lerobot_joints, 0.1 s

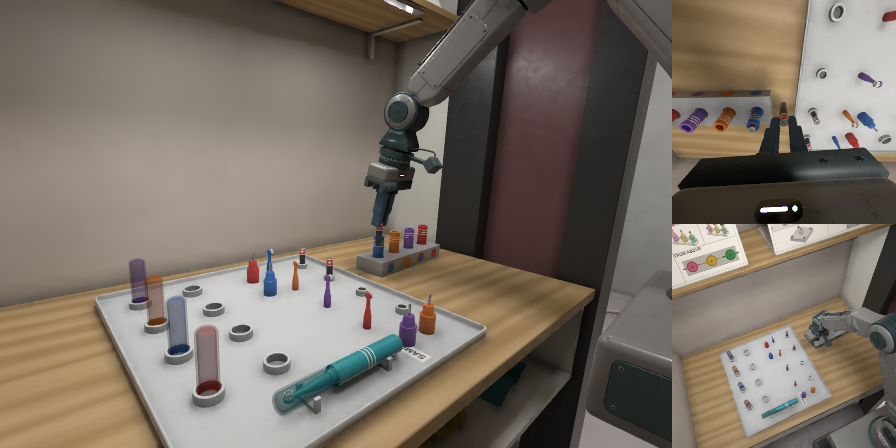R joints 0 31 9 106 -7 32 5, 598 65 140, 21 3 -98, -15 99 0, 12. Torso joints 584. Base. Camera 102 627 284, 73 -65 -21, -66 -75 3
{"j1.pos": -0.1, "j2.pos": 30.6, "j3.pos": 8.5, "j4.pos": 105.7, "j5.pos": -7.4, "j6.pos": 32.1, "j7.pos": 4.5, "grip.pos": 11, "t1.pos": 584.4, "forward.pos": 0.0, "left.pos": 0.0, "turn_left.pos": 0.0}

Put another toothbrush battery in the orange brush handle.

{"j1.pos": 3.6, "j2.pos": 30.8, "j3.pos": 6.9, "j4.pos": 100.9, "j5.pos": -5.8, "j6.pos": 36.5, "j7.pos": 4.4, "grip.pos": 0, "t1.pos": 584.4, "forward.pos": 0.0, "left.pos": 0.0, "turn_left.pos": 0.0}
